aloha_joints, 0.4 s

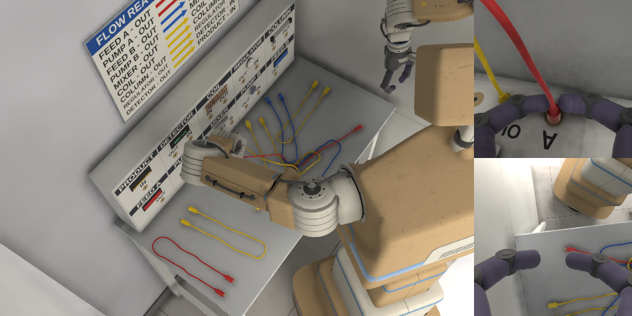R joints 109 0 -124 72 -72 37 43, 405 -148 231, -19 -9 -98, -42 91 0, 22, tips 0 -20 130, 0 19 130. L joints 73 42 -123 79 -19 -30 69, 512 382 29, 56 10 -83, -53 81 -26, 5, tips 0 13 128, 0 -10 129. Torso joints 660. Base. Camera -323 472 1390, 50 -8 -86, -31 -95 -9
[1.283, 0.728, -2.151, 1.381, -0.334, -0.517, 1.205, 0.04, 0.000, 0.013, 0.128, 0.000, -0.010, 0.129, 1.899, -0.002, -2.171, 1.259, -1.257, 0.638, 0.752, 0.18, 0.000, -0.020, 0.130, 0.000, 0.019, 0.130, 0.660, 0.000, 0.000, 0.000]

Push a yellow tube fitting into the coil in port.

[1.285, 0.730, -2.151, 1.381, -0.335, -0.516, 1.204, 0.18, 0.000, 0.021, 0.130, 0.000, -0.019, 0.130, 1.900, 0.000, -2.170, 1.262, -1.257, 0.637, 0.753, 0.18, 0.000, -0.020, 0.130, 0.000, 0.020, 0.130, 0.660, 0.000, 0.000, 0.000]
